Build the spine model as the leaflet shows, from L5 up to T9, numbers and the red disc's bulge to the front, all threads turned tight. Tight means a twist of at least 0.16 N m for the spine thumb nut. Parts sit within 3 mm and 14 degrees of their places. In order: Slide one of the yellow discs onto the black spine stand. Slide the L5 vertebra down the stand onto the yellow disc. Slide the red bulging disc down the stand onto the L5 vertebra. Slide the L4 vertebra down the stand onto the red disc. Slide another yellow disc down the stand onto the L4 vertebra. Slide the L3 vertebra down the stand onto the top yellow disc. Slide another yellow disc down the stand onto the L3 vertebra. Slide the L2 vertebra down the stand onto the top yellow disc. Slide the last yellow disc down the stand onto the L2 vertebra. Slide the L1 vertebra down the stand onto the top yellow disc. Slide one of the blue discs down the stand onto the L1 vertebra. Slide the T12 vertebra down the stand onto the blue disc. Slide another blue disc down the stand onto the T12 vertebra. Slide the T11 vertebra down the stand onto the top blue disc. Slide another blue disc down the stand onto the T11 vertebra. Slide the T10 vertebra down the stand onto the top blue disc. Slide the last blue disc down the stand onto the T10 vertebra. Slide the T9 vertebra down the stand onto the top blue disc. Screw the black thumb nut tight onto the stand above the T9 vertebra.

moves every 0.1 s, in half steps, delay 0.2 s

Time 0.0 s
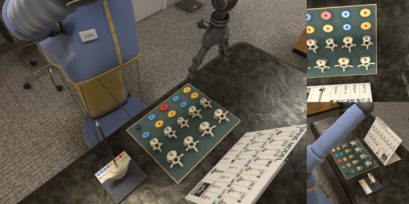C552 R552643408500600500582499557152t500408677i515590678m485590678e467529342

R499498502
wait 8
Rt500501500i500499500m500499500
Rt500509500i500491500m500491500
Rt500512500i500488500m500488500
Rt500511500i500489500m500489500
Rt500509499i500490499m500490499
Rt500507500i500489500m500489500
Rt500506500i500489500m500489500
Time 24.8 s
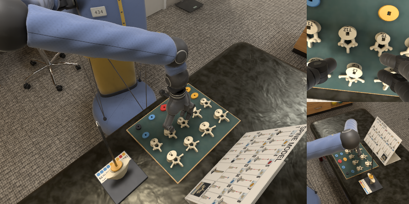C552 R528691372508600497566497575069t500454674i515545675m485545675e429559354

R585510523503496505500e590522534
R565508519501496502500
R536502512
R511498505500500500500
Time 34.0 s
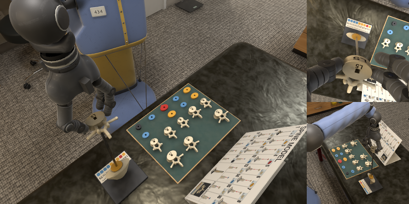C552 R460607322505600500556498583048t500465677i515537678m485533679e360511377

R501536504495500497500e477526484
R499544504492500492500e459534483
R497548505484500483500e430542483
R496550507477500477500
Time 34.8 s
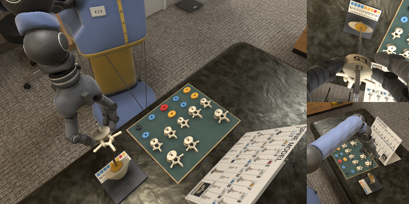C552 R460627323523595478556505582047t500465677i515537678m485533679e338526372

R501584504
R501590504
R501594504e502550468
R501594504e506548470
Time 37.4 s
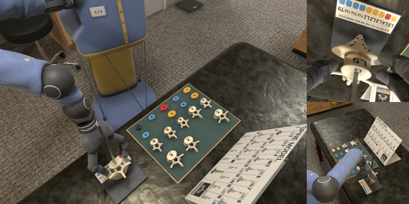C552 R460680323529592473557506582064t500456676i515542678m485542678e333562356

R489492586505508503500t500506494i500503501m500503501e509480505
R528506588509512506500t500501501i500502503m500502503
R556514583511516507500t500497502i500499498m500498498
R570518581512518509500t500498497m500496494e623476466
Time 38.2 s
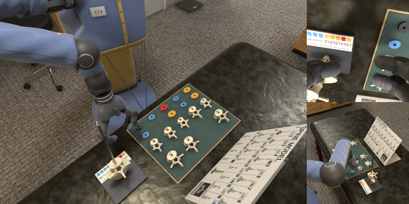C552 R468682357518596479570502571047t500464660i515533661m485533660e362553351

R568518580511518507500t500501502i500496498m500496498e617504490
R568518580511516505500t500503500i500496498m500496498e613508497
R567518582513516506500t500501498i500501500m500501500e608516500
R565518582512518507500e607518504
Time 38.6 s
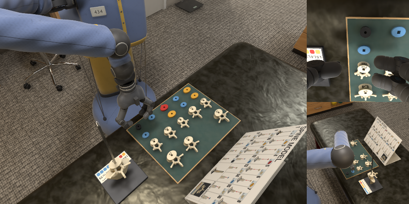C552 R483687375511598485579501561044t500465661i515531660m485531660e390552349

R567518582511518507500e604522505
R568518580511516505500e599526510
R564518577511516505500e589528509
R556516569511514505500e576528510
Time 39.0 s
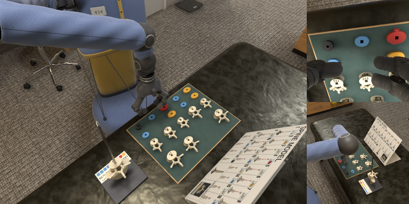C552 R497691392504600493587500550045t500466659i515533660m485532660e414556351

R544512553509512505500
R525504531
hold
hold
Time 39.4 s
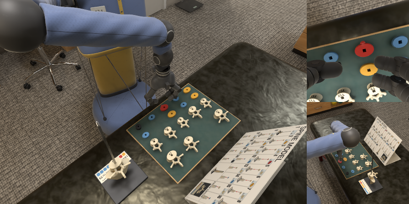C552 R508695405500600500591501541045t500465659i515533660m485533660e428560353

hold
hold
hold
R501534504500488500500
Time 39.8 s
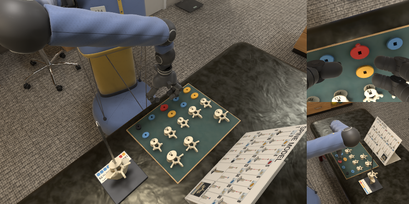C552 R508695406500600500591500541045t500465659i515533660m485533660e428560353

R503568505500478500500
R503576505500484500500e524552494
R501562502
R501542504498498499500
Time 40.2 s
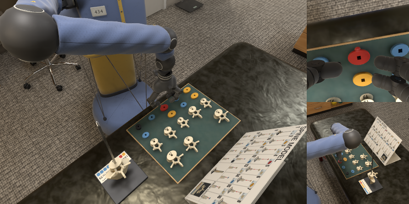C552 R509706406500600500587500550045t500465659i515533660m485533660e432568352

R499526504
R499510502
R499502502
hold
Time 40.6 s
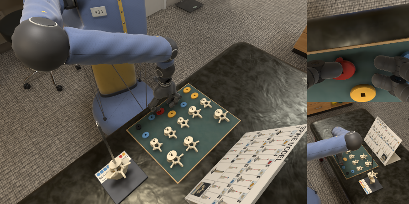C552 R509713406500600499586501551045t500466658i515533660m485533660e434573352

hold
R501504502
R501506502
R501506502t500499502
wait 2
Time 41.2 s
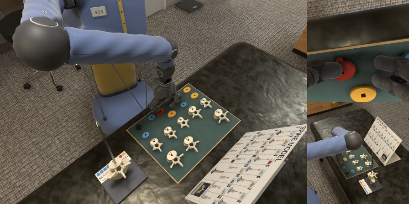C552 R509713406499600499586501551045t500466657i515533660m485533660e434573352

R501482502t500499503
R501456502
R499434502e473454501
R499426502t500501499e474446505
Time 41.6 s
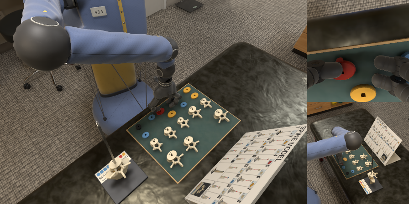C552 R509711406499600499586501551045t500465659i515533660m485533660e433571352

R501434502e478456505
R501452502e484468504
R502474501
R501490502
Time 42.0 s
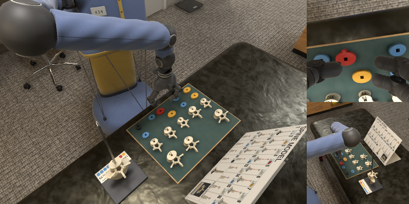C552 R509697407500600499586500551045t500466659i515533660m485533660e429560354

hold
hold
R497504497500486500500
R493508494500472500500
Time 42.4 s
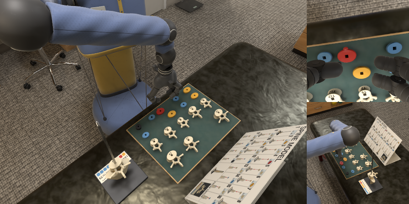C552 R509695406500600500586500551044t500466659i515533660m485533660e429559354

R492510492500466500500
R490510491500464500500
R490512491500464500500
R490512491500464500500e490500497
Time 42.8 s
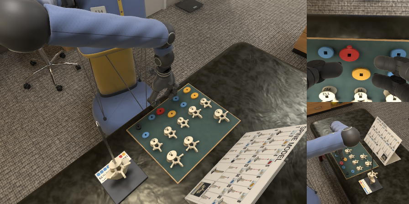C552 R507697404500600500572500570044t500466659i515533660m485533660e427560353

R492512492500464500500e492498498
R494512492500464500500e493502496
R494520492500470500500e497512495
R493530494500478500500
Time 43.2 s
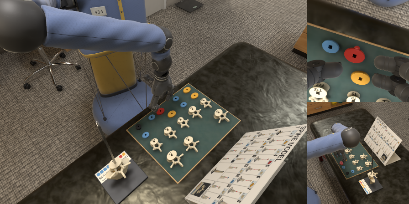C552 R505700402500600500550500587044t500466659i515533660m485533660e425560353

R497542497500488500500
R499550502
R501542502
R499526502
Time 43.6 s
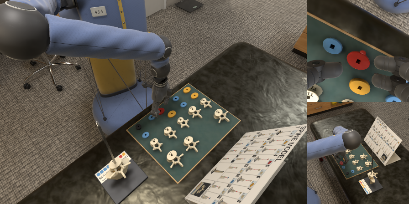C552 R504709401500600500540500592044t500466659i515533660m485533660e427566351

R499510502
hold
hold
hold
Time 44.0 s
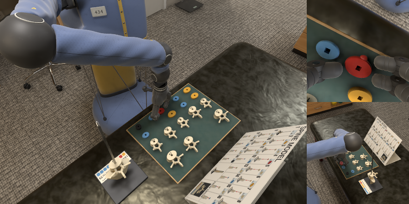C552 R504713401500600500540500591044t500466659i515533660m485533660e428569350

R501502502
R501504502e504502501
hold
hold
R500502500
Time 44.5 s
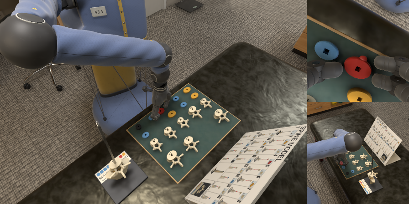C552 R504714401500600500540500591044t500466659i515533660m485533660e429569351

R500504500
R499504502
hold
hold
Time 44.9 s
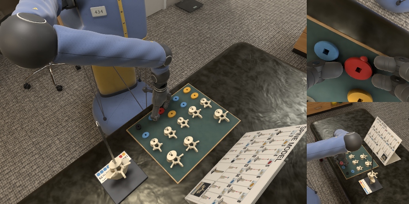C552 R504715401500600500541500591044t500466659i515533660m485533660e428570351

hold
R501502502
R501504502
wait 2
Rt500506500i500492501m500492501
R500500500i500490501m500490501
Rm500494501
